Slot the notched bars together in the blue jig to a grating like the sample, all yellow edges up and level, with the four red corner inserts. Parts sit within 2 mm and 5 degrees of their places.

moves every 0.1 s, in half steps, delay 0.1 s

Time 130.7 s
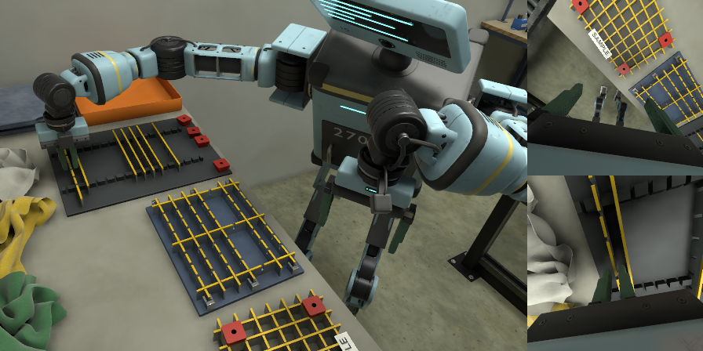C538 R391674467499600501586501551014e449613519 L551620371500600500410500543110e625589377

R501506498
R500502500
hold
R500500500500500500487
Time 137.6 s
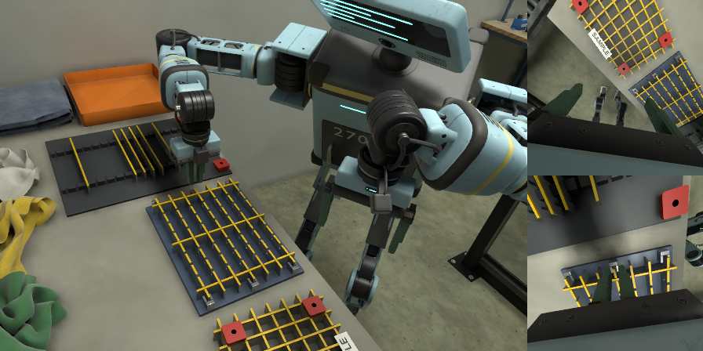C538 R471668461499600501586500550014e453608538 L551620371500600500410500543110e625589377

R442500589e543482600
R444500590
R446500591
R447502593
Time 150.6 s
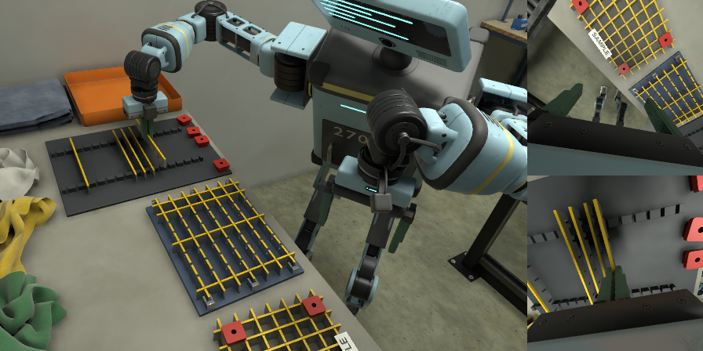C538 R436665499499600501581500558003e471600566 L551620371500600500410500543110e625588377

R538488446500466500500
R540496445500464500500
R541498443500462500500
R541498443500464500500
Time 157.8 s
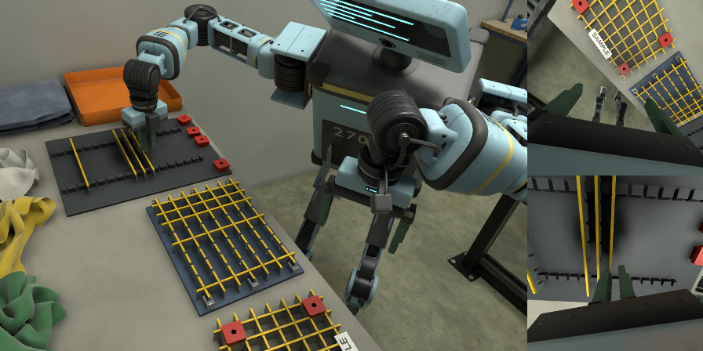C538 R434668491499600501574500568013e466601561 L551620371500600500410500543110e625589377

R459504551500534500500
R467506543500528500500
R479504526499516502500
hold
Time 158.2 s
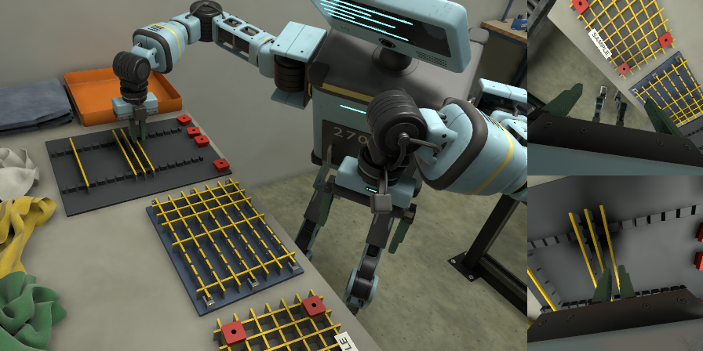C538 R427668500499600501586500551013e469599564 L551620371500600500410500543110e625589377

hold
R500500500502500501500
hold
R501504496
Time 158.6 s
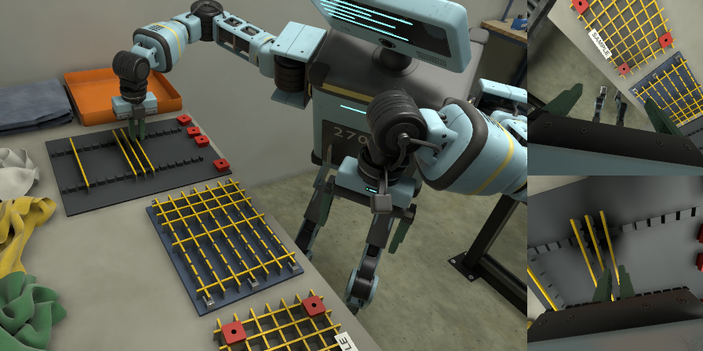C538 R427668501499600501586500551013e469599564 L551620371500600500410500543110e625589377

R505518491501500498500e495510496
R507530488
R503530493
R501526498
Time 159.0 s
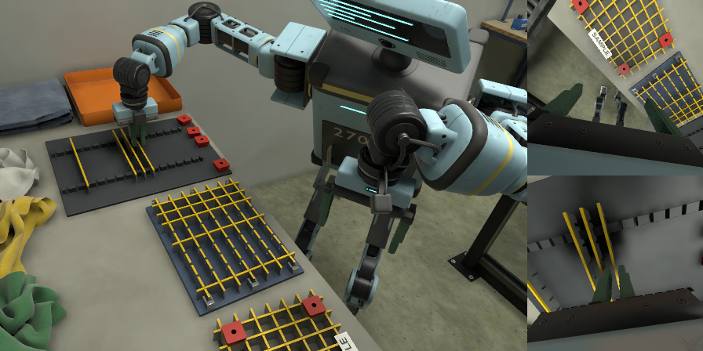C538 R428674499500600502586499551013e467601562 L551620371500600500410500543110e625589377

R500514500
R500506500
hold
hold
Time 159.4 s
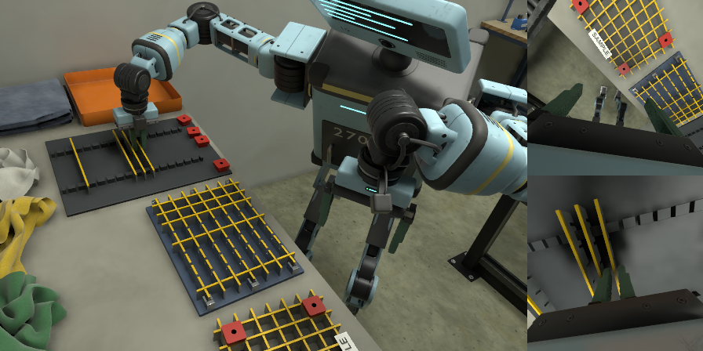C538 R428676499500600502586499551013e467601562 L551620371500600500410500543110e625589377

R500500500500500500487
hold
hold
hold
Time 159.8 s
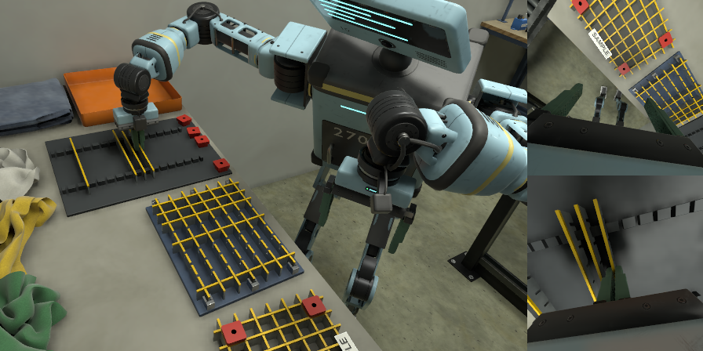C538 R428676499500600502586499551004e467601562 L551620371500600500410500543110e625589377

R500498500
R500480500
R500456500
R511446487500492500500
R524452471500482500500
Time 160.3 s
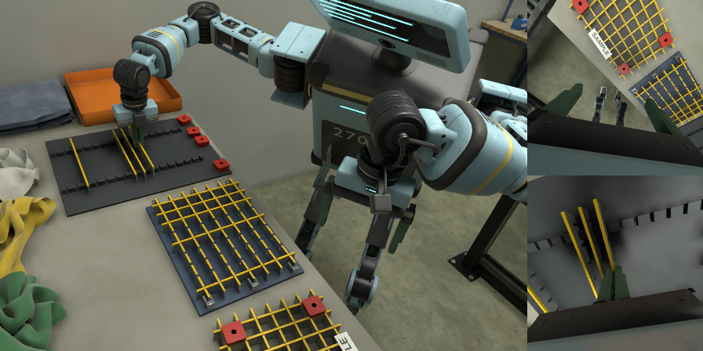C538 R428670499499600502586500551003e468600563 L551620371500600500410500543110e625589377

R534468455500472500500
R542486445500466500500
R546496441500464500500
R549498439500464500500
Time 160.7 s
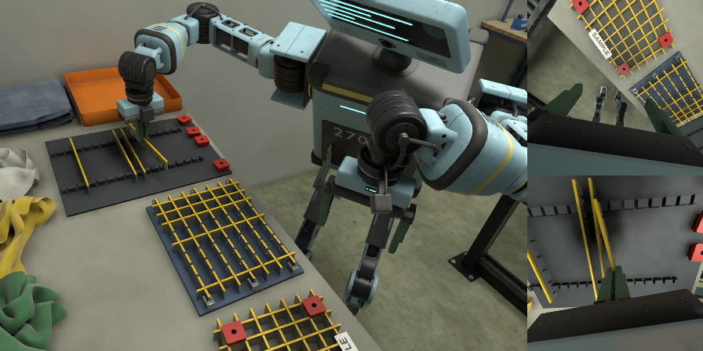C538 R436664488499600502572500569003e464601558 L551620371500600500410500543110e625589377

R549498439500464500500
R549498439498464499500
R548498441498464499500
R548500441500464500500
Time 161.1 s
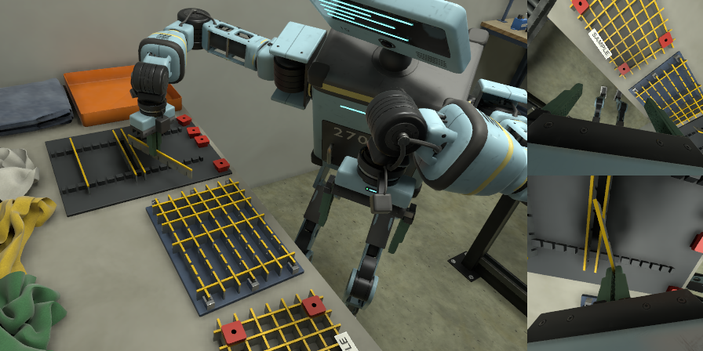C538 R447664475499600501551500586003e458604550 L551620371500600500410500543110e625589377

R546500441500462500500
R549498439501462498500
R549498439500464500500
R549498439498464499500
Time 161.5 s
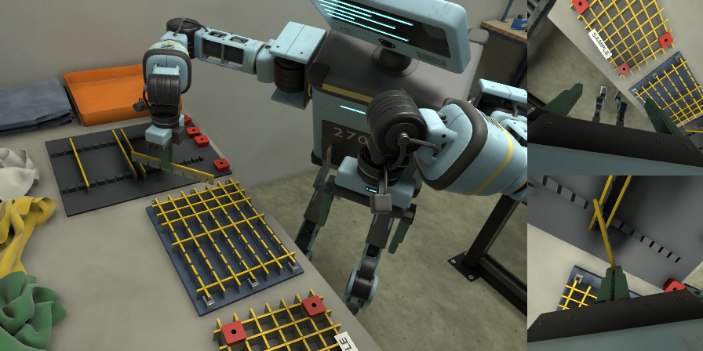C538 R457664462499600501524499597003e453609537 L551620371500600500410500543110e625589377

R549498439498464499500e481516433
R546498441500464500500e483512432
R546498441500464500500
R548500441500464500500
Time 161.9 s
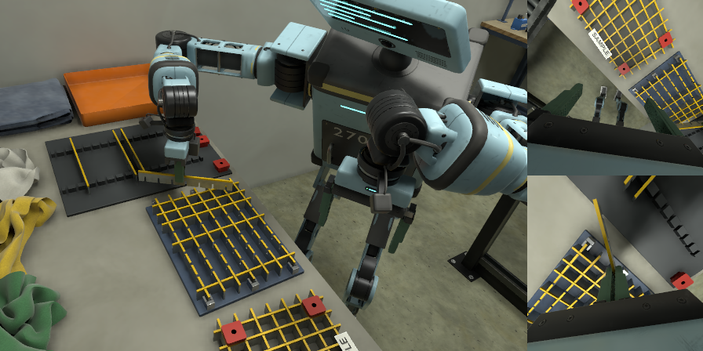C538 R468664449498600500497500600003e449612522 L551620371500600500410500543110e625589377

R549500439500464500500
R549500439500462500500
R548500441498464499500
R548500441498464499500
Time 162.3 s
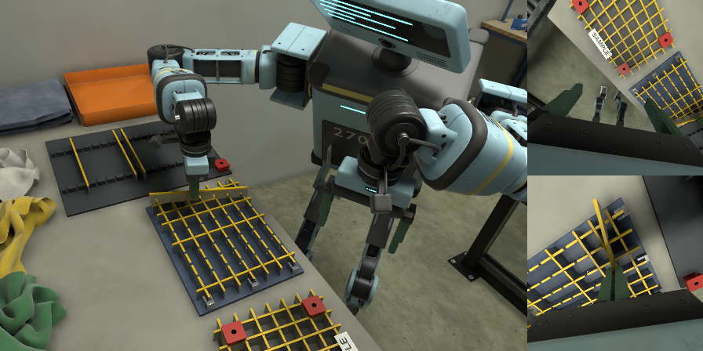C538 R478664436498600500469500595003e448616504 L551620371500600500410500543110e625589377

R538504450500470500500
R529508464500478500500e507500453
R519508479500486500500e503496475
Re501500492
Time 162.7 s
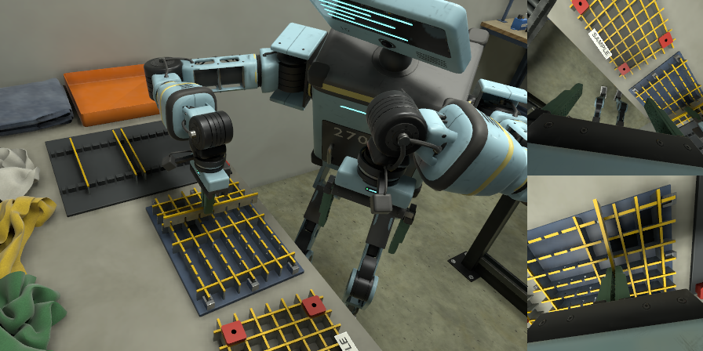C538 R486666426499600499450500587003e450617494 L551620371500600500410500543110e625589377

hold
hold
R500502500501502498500
R499506502501504498500
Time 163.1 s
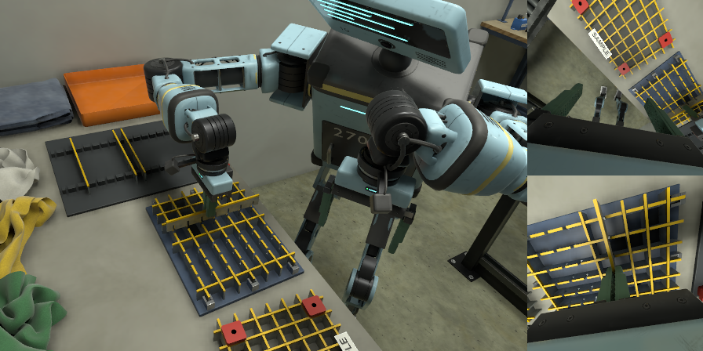C538 R486666426499600499449500586003e450617494 L551620371500600500410500543110e625589377

R499508502501502498500
R500512500501498498500
R500520500
R500526500
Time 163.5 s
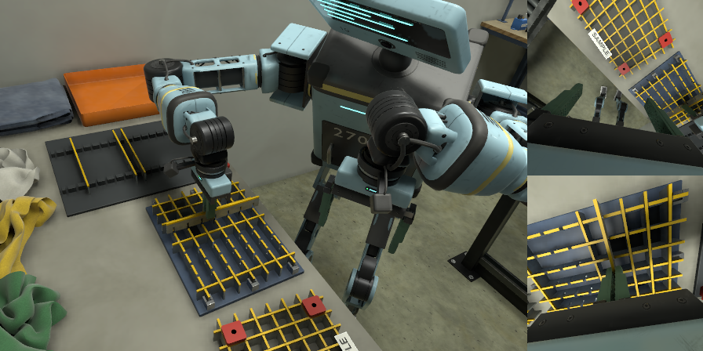C538 R486669426500600500450500586003e450618494 L551620371500600500410500543110e625589377

R500528500
R500524500
R500518500
R500514500
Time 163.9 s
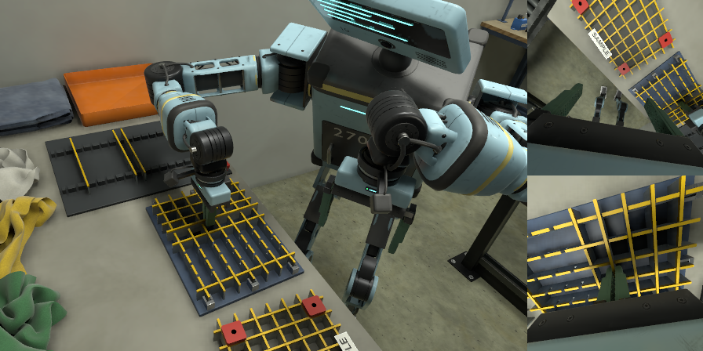C538 R486674426500600500450500586003e450621494 L551620371500600500410500543110e625589377

hold
hold
hold
R500500500500500500500
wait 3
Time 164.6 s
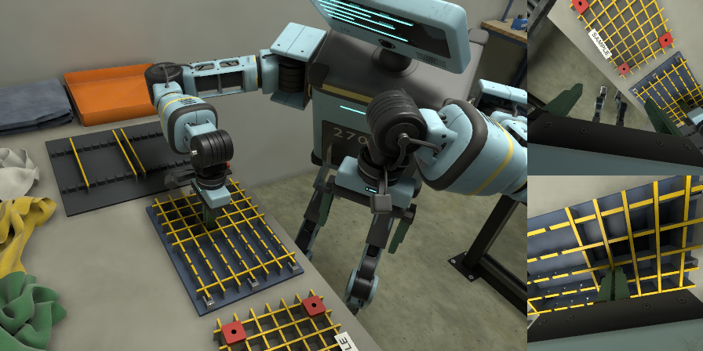C538 R486675426500600499450500586003e450621494 L551620371500600500410500543110e625589377

R500498500
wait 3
R500500500500500500514
R500500500500500500510
hold
hold
R500494500
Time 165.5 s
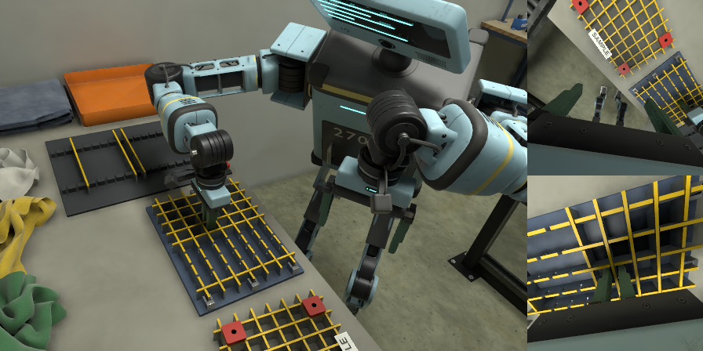C538 R486675426500600499450500586013e450621494 L551620371500600500410500543110e625589377

R499474502500502500500
R492458510500506500500
R473464532500520500500
R455480551500532500500
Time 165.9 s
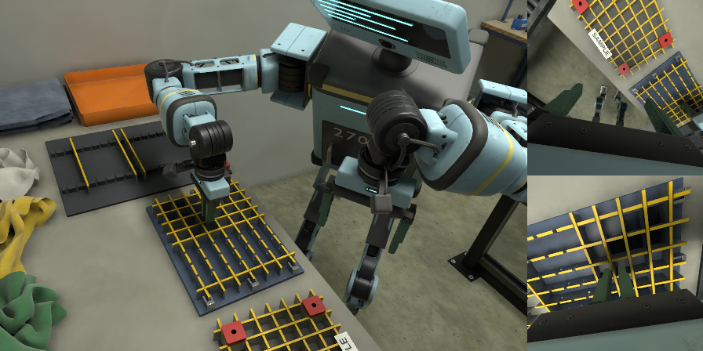C538 R484669429500600499456500590013e449618498 L552620371500600500410500543110e625589377

R445492560500538500500
R444498562500538500500
R444498562500538500500
R445500560503538499500
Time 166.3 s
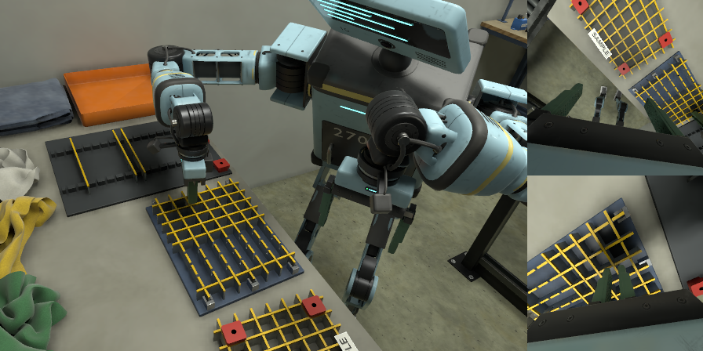C538 R472667442499600499483501599013e448615516 L551620371500600500410500543110e625589377

R444500562503540499500
R444500562500538500500
R447500561499538502500
R445500560500538500500
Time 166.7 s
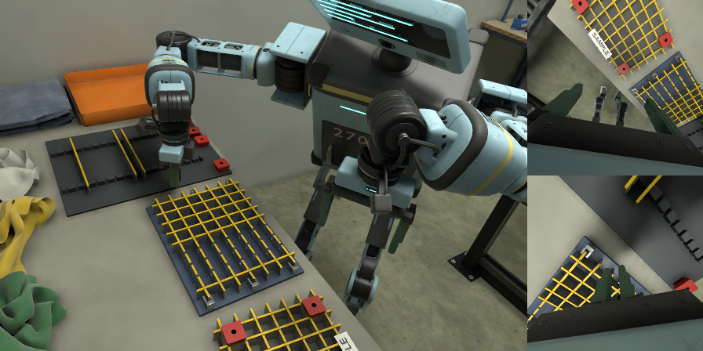C538 R459667456499600500513500599013e451610533 L551620371500600500410500543110e625589377

R445500560500538500500
R444500562500538500500
R444500562500538500500
R445502560502538501500e522486549
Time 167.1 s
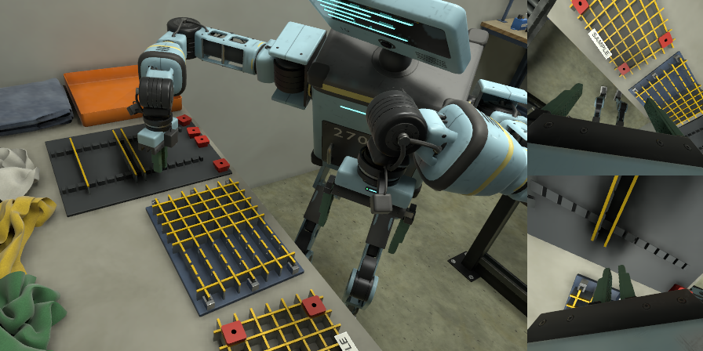C538 R447667469499600500541500591013e456605546 L551620371500600500410500543110e625589377

R444500562502538501500e523492545
R445500560500538500500
R444500562500538500500
R444500562500538500500
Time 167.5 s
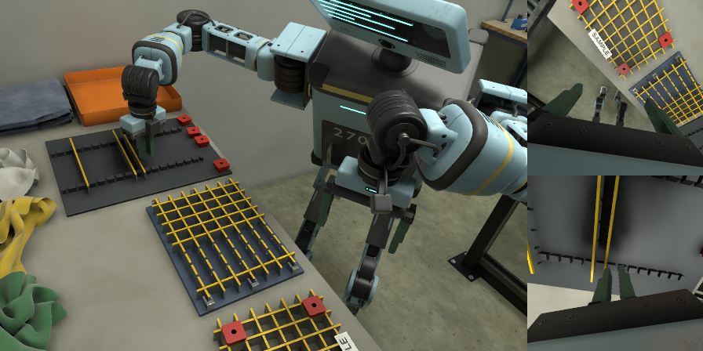C538 R435667483499600501566500575013e462603555 L551620371500600500410500543110e625589377

R445502560500538500500
R448504557500536500500
R456504549502530501500
R467504537501524503500
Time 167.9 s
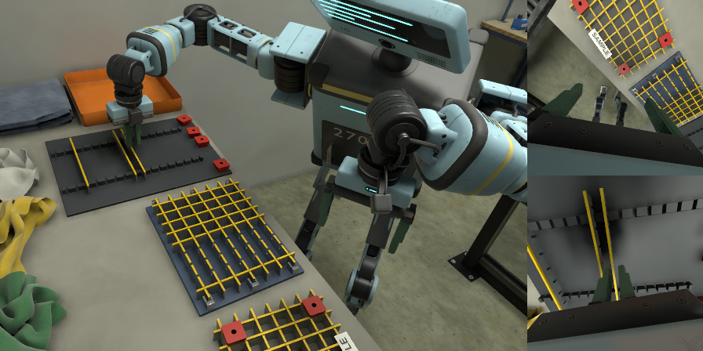C538 R424668495500600501583500555013e465601559 L551620371500600500410500543110e625589377

R485504518
R496500505500502500500
R500500500
R500500500500500500500
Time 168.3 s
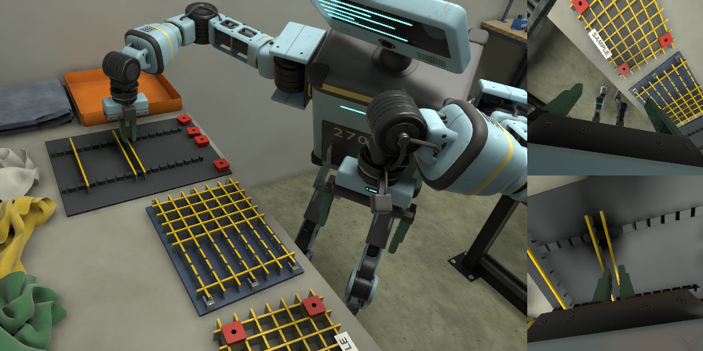C538 R422668498499600501586500551013e466600560 L551620371500600500410500543110e625589377

R501504498
R505518493
R507530488
R504530491
